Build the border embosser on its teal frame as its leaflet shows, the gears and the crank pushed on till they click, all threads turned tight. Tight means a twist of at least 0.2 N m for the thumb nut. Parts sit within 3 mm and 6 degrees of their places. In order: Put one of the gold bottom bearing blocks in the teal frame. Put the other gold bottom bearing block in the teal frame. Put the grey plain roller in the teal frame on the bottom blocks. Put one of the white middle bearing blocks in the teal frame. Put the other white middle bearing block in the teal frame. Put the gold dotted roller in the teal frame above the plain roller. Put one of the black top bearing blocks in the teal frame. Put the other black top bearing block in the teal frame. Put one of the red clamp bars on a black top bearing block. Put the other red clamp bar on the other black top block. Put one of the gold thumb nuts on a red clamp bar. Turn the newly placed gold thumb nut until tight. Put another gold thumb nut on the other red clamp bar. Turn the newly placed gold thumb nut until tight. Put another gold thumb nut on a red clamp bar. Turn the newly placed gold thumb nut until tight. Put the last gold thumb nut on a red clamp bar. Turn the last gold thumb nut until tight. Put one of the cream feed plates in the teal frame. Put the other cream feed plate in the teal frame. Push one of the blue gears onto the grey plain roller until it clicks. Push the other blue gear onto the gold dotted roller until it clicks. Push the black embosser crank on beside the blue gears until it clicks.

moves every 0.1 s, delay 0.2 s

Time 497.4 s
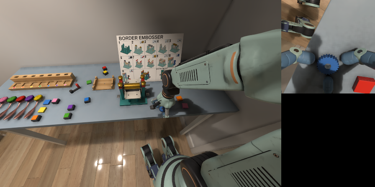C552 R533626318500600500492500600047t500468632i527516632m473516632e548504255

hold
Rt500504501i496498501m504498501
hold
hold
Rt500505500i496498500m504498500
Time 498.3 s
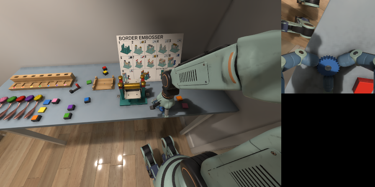C552 R533626318500600500492500600032t500476632i521512632m479512632e548504256

Rt500499500i499499500m501499500
Rt500501498i496498497m504498497
R500502499t500502498i495498497
R500499499t500504499i494497498m505497498
R500496500
R500494500
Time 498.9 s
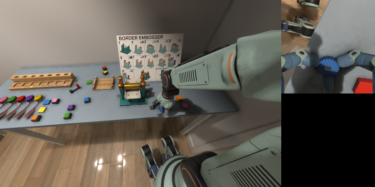C552 R533626318500600500492500600030t500476631i520511631m481511631e548504255

R500492500t500503499
R500490500
R500491500
hold
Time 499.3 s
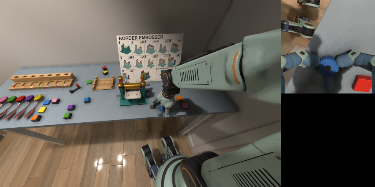C552 R533623318500600500492500600029t500477632i520511632m481511632e548504253

hold
hold
R500490500
R500478500
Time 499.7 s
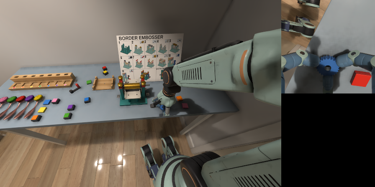C552 R533622318500600500492500600029t500477632i520511632m481511632e548504252

R500468499
R500460500500500501500
R499452505500500504500
R496450512499499508500
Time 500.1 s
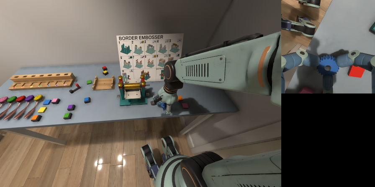C552 R533609318499600500492500600029t500477632i520511632m481511632e550503243

R490463528498498518500
R484478544497496529500
R482492554497496535500
R482499556499496537500
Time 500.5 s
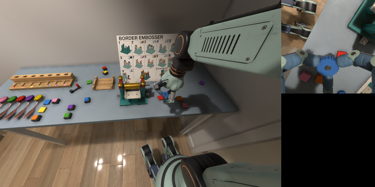C552 R528592329474596497489500599029t500477632i520511632m481511632e546503248

R482502556500496537500
R482503555500497539500
R485504541500498540500
R490505523501499541500
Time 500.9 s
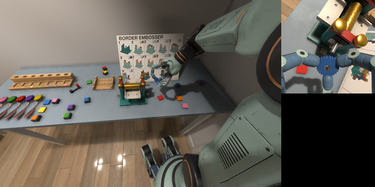C552 R520591350433574493485496599029t500477632i519511632m480511632e548510280

R498506493502499539500
R503509471501500535500
R505514470501501527500i496497498
R504519479501500517500
